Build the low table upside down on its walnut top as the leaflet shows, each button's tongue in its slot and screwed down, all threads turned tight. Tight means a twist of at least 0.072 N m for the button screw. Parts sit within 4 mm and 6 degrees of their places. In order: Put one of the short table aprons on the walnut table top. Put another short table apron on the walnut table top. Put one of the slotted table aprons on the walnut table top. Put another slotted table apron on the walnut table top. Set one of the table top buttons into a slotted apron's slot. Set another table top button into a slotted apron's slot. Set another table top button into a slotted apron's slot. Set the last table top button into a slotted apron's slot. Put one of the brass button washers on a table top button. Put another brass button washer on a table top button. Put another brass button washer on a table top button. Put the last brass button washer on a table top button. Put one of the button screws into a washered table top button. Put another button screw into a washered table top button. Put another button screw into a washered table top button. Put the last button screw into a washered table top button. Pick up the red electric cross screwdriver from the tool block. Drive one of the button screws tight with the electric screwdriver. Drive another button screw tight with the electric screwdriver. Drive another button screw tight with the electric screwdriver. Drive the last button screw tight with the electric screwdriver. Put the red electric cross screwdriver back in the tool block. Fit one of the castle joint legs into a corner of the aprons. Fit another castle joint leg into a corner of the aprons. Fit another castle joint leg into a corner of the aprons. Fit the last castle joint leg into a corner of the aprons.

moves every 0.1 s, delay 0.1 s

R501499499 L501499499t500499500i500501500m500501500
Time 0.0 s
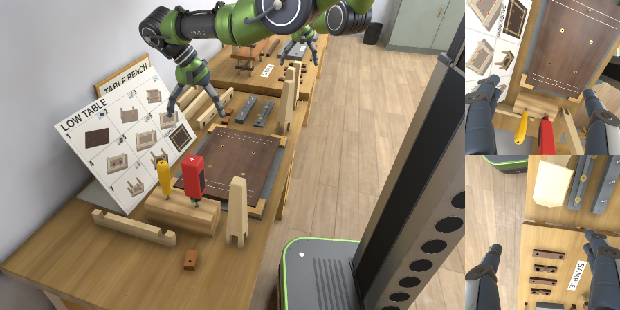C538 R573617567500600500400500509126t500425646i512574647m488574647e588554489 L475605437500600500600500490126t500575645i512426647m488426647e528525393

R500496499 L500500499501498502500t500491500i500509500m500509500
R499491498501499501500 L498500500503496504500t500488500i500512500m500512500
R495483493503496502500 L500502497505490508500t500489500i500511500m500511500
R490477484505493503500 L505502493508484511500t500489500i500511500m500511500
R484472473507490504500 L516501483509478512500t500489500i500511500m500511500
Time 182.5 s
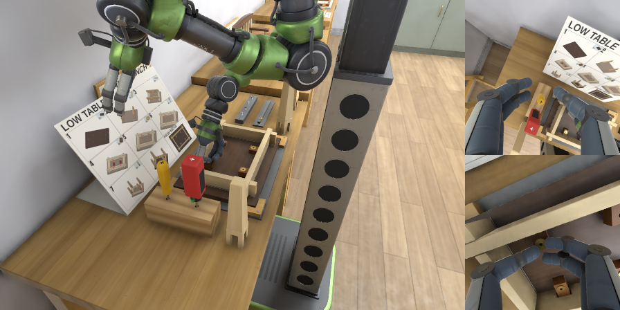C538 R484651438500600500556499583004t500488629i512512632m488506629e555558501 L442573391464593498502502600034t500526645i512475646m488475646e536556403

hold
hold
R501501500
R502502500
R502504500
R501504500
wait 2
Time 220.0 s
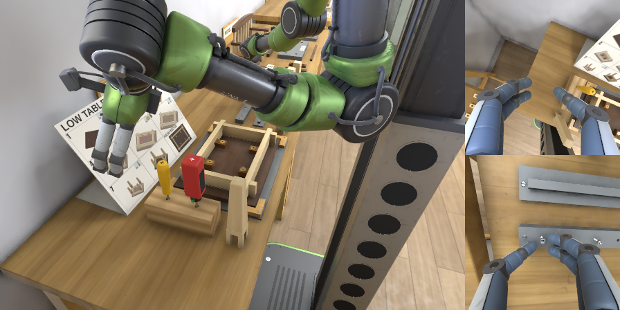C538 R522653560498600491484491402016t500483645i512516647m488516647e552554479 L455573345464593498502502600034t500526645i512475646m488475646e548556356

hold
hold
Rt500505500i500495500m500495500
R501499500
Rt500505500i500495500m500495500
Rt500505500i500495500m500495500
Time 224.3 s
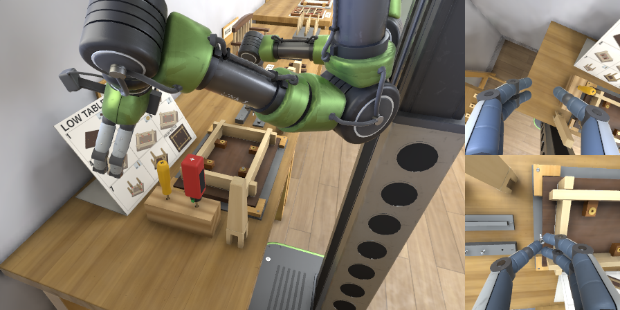C538 R519631488498600493477492403000t500491645i512510647m488505646e592553440 L455573344463593498502502600034t500526645i512475646m488475646e548556356

R499515428498507500500
R499522443498507500500
R499526459
R499524476499503500500
R500520488
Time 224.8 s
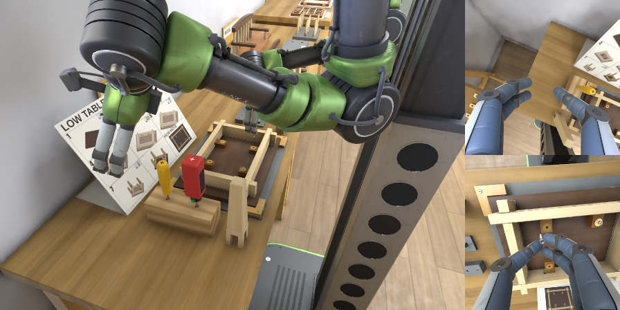C538 R518637461497600493469492405000t500491645i512510647m488505646e596553455 L455573344463593498502502600034t500526645i512475646m488475646e548556356

R500512496
hold
hold
hold
hold
hold
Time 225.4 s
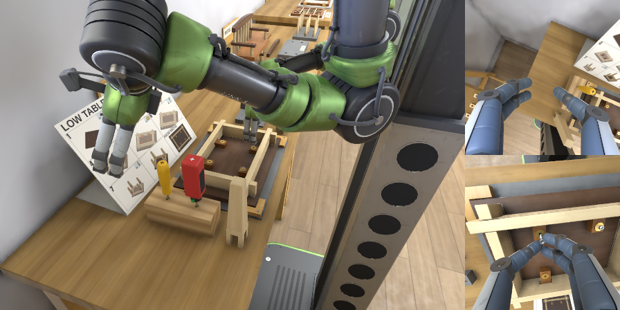C538 R518642458497600492467491406000t500491645i512510647m488505646e593554457 L455573344463593498502502600034t500526645i512475646m488475646e548556356

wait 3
R500501501499500497500
R498502502497500495500
R498502502
R499502501
R500502500500500499500
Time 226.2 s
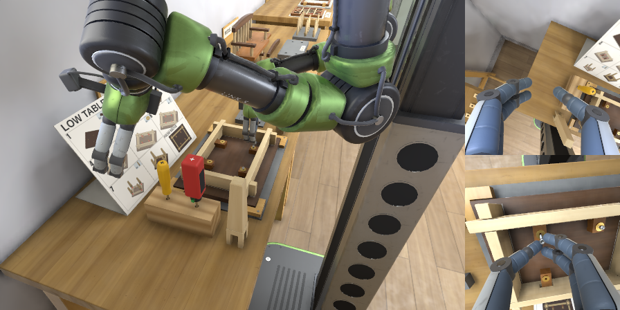C538 R518643459501599489467490406000t500491645i512510647m488505646e591554455 L455573344463593498502502600034t500526645i512475646m488475646e548556356

R500502500
R501502500
R501502500
R501503500
hold
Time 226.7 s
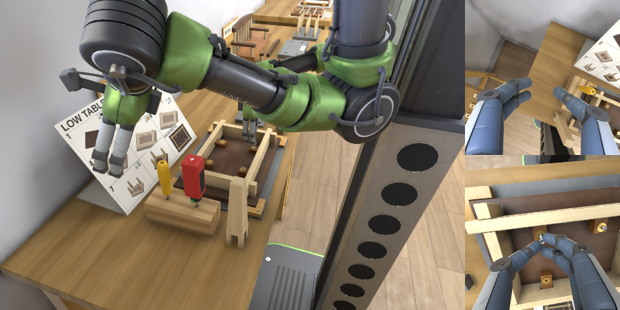C538 R518644459502599490467491406000t500491645i512510647m488505646e590555455 L455573344463593498502502600034t500526645i512475646m488475646e548556356

hold
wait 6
R500501500
R500502500499500499500
R500504500
R500504500
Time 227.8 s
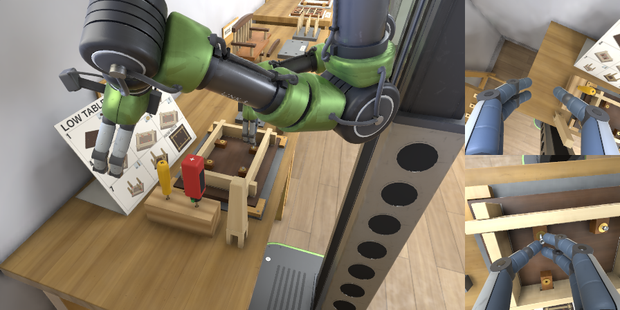C538 R517645459502599489467491406000t500491645i512510647m488505646e590555455 L455573344463593498502502600034t500526645i512475646m488475646e548556356

R500505500
R500506500
R501506500
R501505500
R501503500
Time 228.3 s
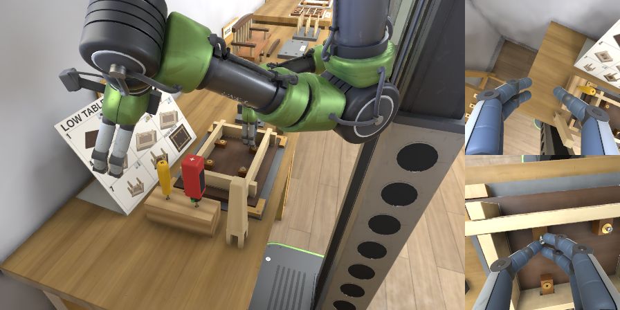C538 R517647459503599489467490406000t500491645i512510647m488505646e589555455 L455573344463593498502502600034t500526645i512475646m488475646e548556356

hold
hold
hold
Rt500501500i500497499
Rt500499500i500499500
Rt500499500i500502500m500502500
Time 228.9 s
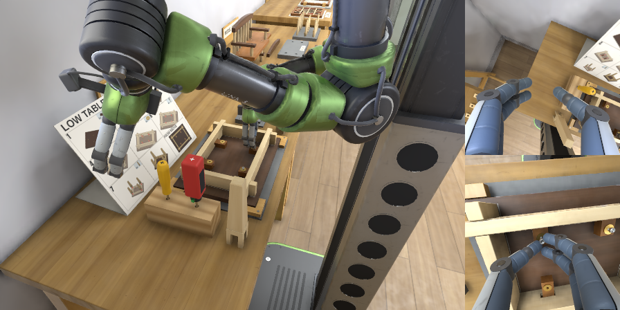C538 R517648459503599489467490406000t500491646i512510647m488505646e588555454 L455573344463593498502502600034t500526645i512475646m488475646e548556356

Rt500498500i500503500m500503500
Rt500496500i500504500m500505500
Rt500493499i500506499m500509500
Ri500504499
Rt500497500m500506501
